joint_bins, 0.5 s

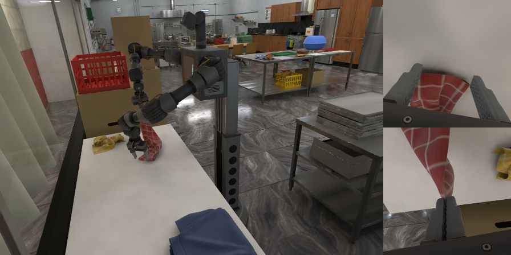R joints 104 32 -130 122 -68 -9 78, 429 -311 1026, 2 -21 -98, 99 12 -1, 2. L joints 67 13 -98 70 -63 -3 21, 498 80 862, -14 -22 -97, 84 -54 0, 69. Torso joints 893. Base. Camera 553 1417 1604, -26 -88 -40, -95 30 -5

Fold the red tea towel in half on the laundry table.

128 128 128 128 128 128 128 0 126 107 117 135 120 92 153 118 128 128 128 128
